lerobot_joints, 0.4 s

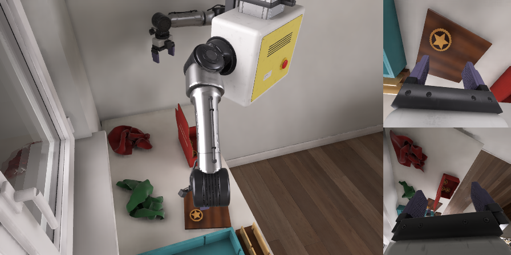R joints 75 19 -79 94 76 -96 73, 517 -27 448, 0 0 -100, 0 -100 0, 94. L joints -59 41 -25 118 -11 -53 113, -35 306 108, 5 9 -99, 86 -51 0, 71. Torso joints 685. Base. Camera -450 831 1117, 50 -55 -67, -74 -67 0
{"right_j1.pos": 74.7, "right_j2.pos": 19.1, "right_j3.pos": -79.4, "right_j4.pos": 94.1, "right_j5.pos": 75.9, "right_j6.pos": -96.3, "right_j7.pos": 72.9, "right_grip.pos": 100, "left_j1.pos": -58.6, "left_j2.pos": 41.3, "left_j3.pos": -25.4, "left_j4.pos": 118.0, "left_j5.pos": -11.1, "left_j6.pos": -53.2, "left_j7.pos": 113.1, "left_grip.pos": 76, "t1.pos": 685.4, "forward.pos": 0.0, "left.pos": 0.0, "turn_left.pos": 0.0}

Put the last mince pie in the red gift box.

{"right_j1.pos": 74.8, "right_j2.pos": 19.1, "right_j3.pos": -79.4, "right_j4.pos": 94.1, "right_j5.pos": 76.0, "right_j6.pos": -96.4, "right_j7.pos": 72.9, "right_grip.pos": 100, "left_j1.pos": -58.6, "left_j2.pos": 42.3, "left_j3.pos": -24.6, "left_j4.pos": 112.7, "left_j5.pos": -10.5, "left_j6.pos": -47.6, "left_j7.pos": 114.1, "left_grip.pos": 76, "t1.pos": 684.1, "forward.pos": -0.2, "left.pos": 0.1, "turn_left.pos": 0.0}
